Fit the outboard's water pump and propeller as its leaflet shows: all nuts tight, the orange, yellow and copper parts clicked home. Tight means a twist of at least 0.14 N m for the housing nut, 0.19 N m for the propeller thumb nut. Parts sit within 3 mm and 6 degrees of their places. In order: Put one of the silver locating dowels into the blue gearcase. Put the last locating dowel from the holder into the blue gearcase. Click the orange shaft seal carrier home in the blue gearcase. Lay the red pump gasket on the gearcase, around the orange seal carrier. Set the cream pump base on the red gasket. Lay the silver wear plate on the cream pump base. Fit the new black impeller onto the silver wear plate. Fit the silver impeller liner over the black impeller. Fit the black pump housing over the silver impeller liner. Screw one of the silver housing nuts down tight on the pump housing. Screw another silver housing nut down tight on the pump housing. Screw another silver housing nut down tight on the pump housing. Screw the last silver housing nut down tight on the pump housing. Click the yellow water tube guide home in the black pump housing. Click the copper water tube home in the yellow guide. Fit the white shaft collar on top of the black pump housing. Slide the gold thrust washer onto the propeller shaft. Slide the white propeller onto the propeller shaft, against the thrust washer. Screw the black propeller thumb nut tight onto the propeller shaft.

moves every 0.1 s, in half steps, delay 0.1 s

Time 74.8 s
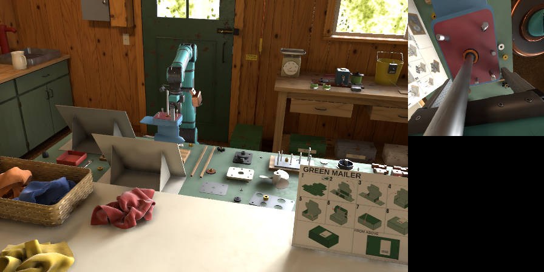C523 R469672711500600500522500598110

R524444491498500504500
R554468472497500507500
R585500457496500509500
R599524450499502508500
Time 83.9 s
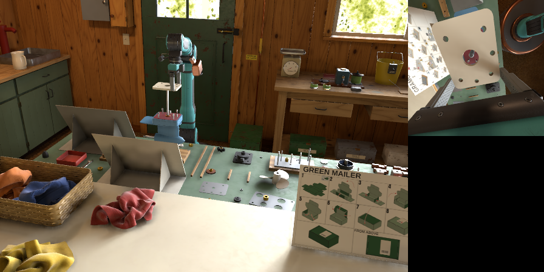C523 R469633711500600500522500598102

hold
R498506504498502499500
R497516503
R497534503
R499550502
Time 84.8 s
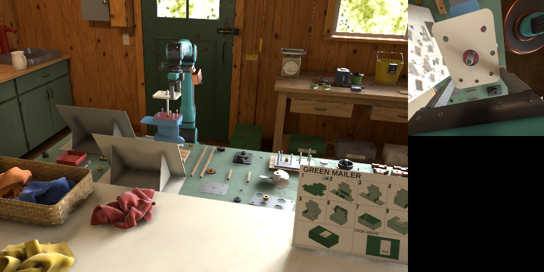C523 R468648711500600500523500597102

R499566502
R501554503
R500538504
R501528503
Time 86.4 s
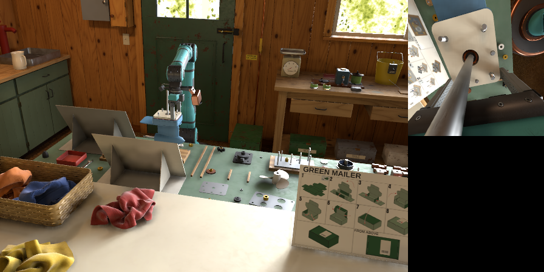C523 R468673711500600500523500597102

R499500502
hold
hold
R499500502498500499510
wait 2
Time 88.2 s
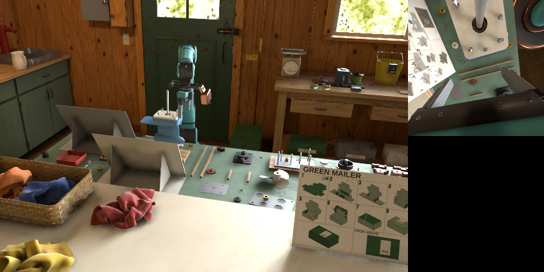C523 R483667695494600499529502596110

R568556421504498495500
R564562421503496493500
R561566422503494493500
R559568421503492493500
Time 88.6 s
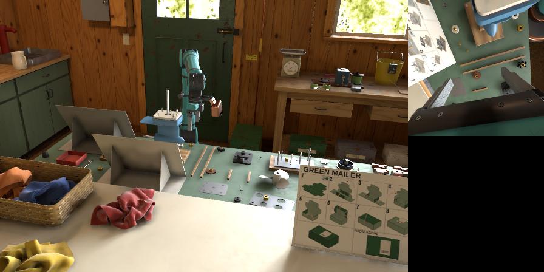C523 R496678680497600502528499596110

R559568421504492491500
R557570422503494493500
R554570423501496492500
R554572423500496496500
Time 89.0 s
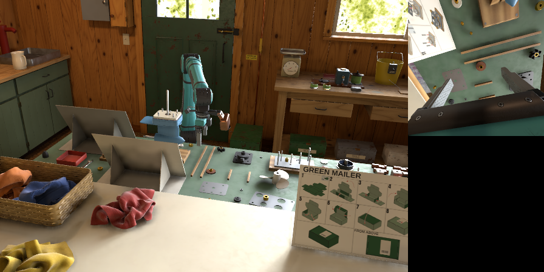C523 R507691664501600505523495597110

R555570422500496496500
R555570422499496497500
R553570421496498498500
R552568424
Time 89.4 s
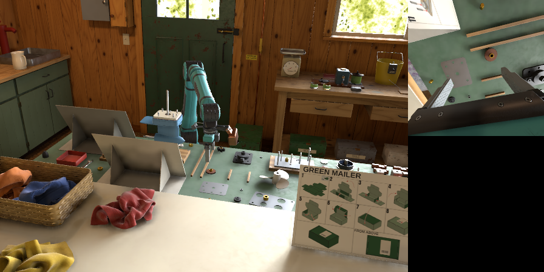C523 R517705649503600505521494598110

R547564429495500502500
R541556437495500502500
R535548446494502504500
R529538456495502502500
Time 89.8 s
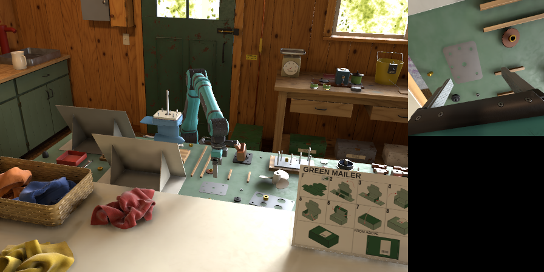C523 R526717636502600503521497598110

R523530464495502502500
R516520474
R511512485497500501500
R506506492
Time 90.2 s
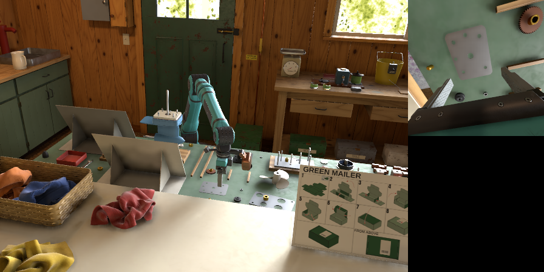C523 R530723629500600501522499598110

hold
hold
hold
R499504502
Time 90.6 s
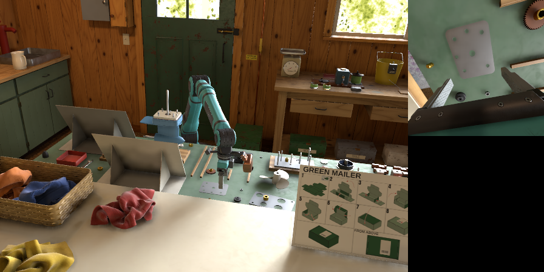C523 R531724628500600500522500598110

R499512502
R502528501
R502540501
R502544501
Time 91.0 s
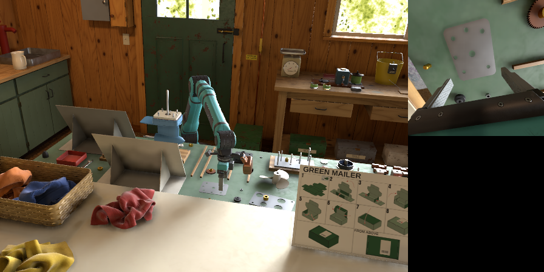C523 R531729628500600500522500598110

R499538502497500501500
R499526502
R499518502
R499508502
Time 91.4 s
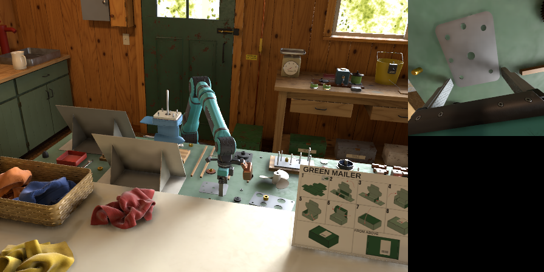C523 R532735628499600499522501598110

R499506502500500500483
hold
hold
hold
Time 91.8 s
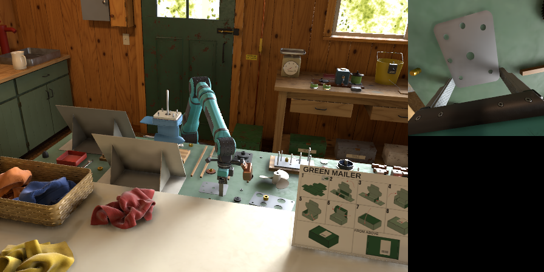C523 R532735628500600500522500598102

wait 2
R499494502
R499482502
R496462505497504501500
R492444512500512500500
R484442521500522500500
R479452528500532500500
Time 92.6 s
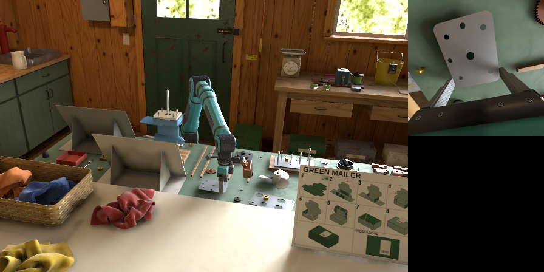C523 R531729629500600499527501596102

R474458534500540500500
R471458535500542500500
R470454537500542500500
R468454536501542498500
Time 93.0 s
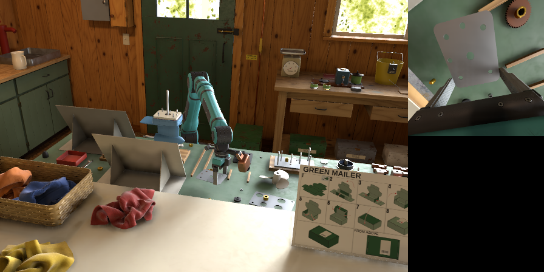C523 R526722635500600499550500586102

R468450536501542498500
R468448536500544500500
R468446536500544500500
R467442535500544500500
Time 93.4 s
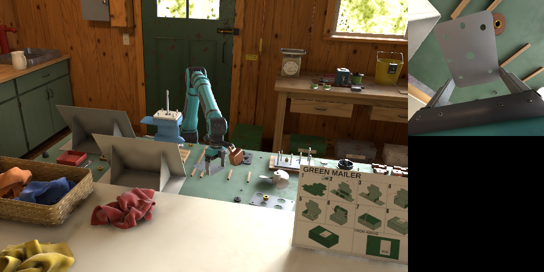C523 R521713641501600500573500569102

R463440534502542501500
R463438534502542501500
R462436536502542501500
R462434536501542498500
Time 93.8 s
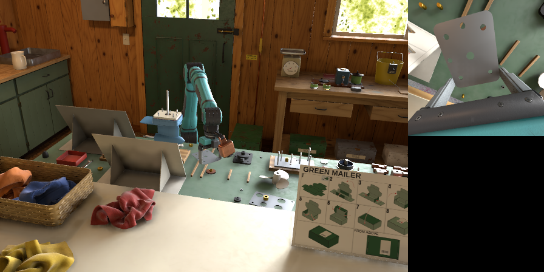C523 R514703647501600500589499546102

R460430535501542498500
R459428532502544501500
R458424534502544501500
R458422534502542501500
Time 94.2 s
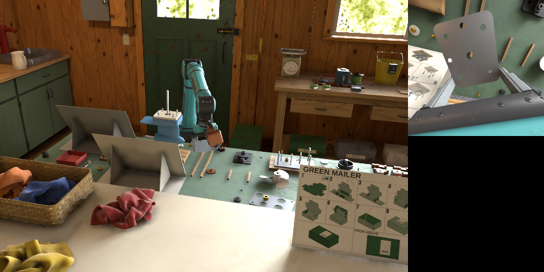C523 R507690654502600500598498518102

R455418532502542501500
R453416531502542501500
R453414531502542501500
R454412534502542501500
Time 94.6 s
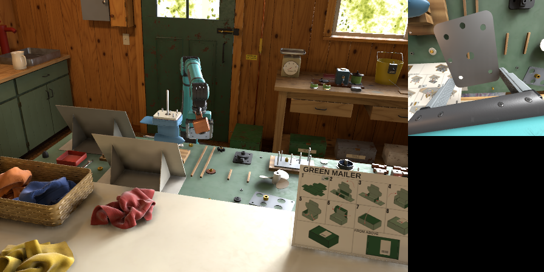C523 R499675659502600500600498490102

R452412533502544501500
R451414535502544501500
R450418537502542501500
R450424539502542501500
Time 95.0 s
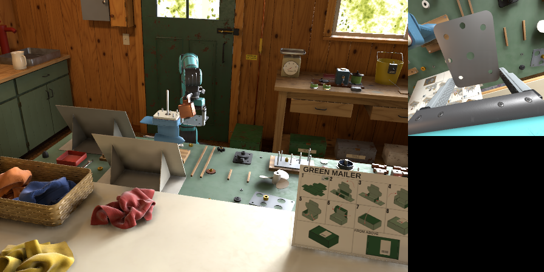C523 R490660666502600501593499462102

R451428540502542501500
R451432541502544501500
R451436546502544501500
R450444548502544501500
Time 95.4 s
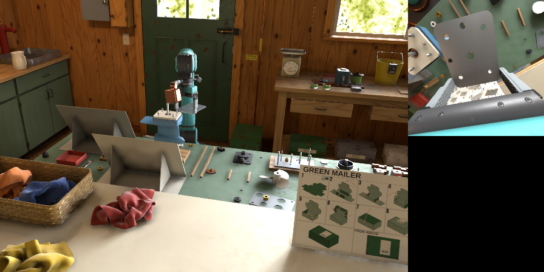C523 R481647673502600501578499438102

R451448550502542501500
R450452552502542501500
R450458552502542501500
R451460555501542503500
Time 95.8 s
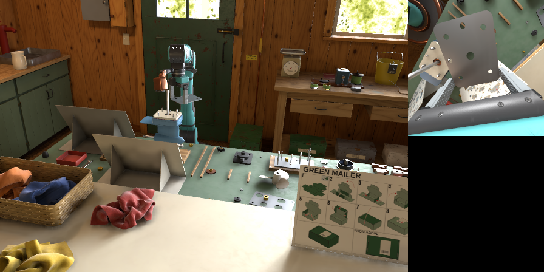C523 R472638682501600501558500418102

R452466557499542502500
R451470559499544502500
R451476561500544500500
R450480563502542501500
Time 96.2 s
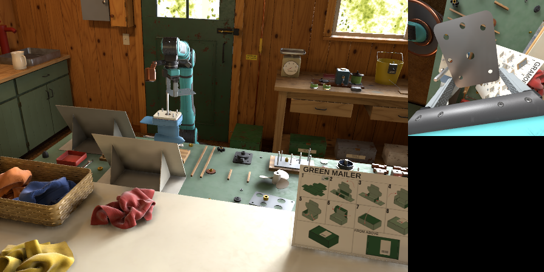C523 R463632692501600500532500405102

R451486566502542501500
R453490566499542502500
R456492564499540502500
R460494559499536502500
